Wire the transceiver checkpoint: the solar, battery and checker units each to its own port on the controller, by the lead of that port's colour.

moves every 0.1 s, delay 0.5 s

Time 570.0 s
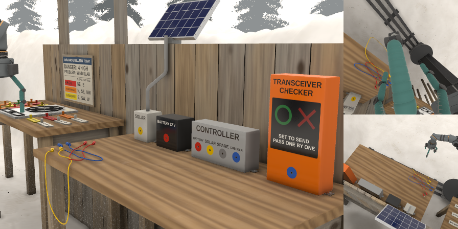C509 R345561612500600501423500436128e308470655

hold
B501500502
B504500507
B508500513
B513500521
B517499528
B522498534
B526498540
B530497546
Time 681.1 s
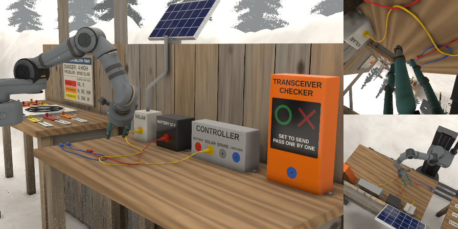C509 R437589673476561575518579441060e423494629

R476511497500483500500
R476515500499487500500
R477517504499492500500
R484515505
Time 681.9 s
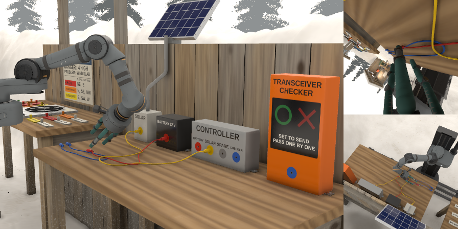C509 R417597670441561553545579459060e429501636

hold
hold
hold
hold
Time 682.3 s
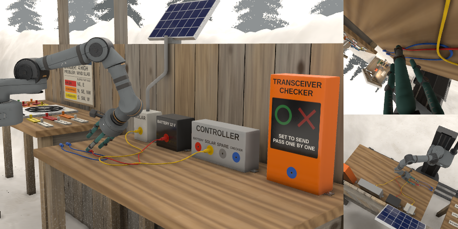C509 R413600672440561552546579459060e429503639

R500501500500500500466
R499502502
R499504503500499500500
R499504503
R499504503501499500500
R499504503
R499504504500499500500
R499504504
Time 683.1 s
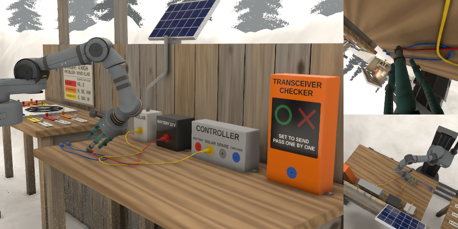C509 R413601672440561552546579459054e429503639

R499504504
R499504503
R499504502
R499504503
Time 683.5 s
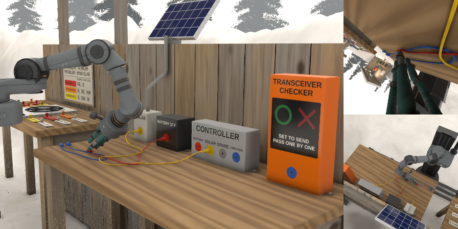C509 R413603673440561551546579461026e430505640

R499504503
R499504503
R499504503
R499504503
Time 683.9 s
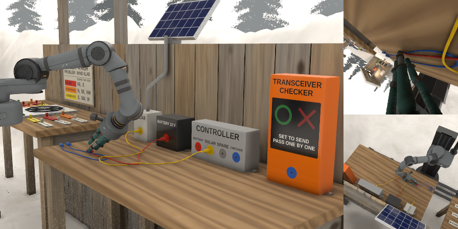C509 R412604675439561551547579461026e430507642

R499504503
R500500500
hold
hold
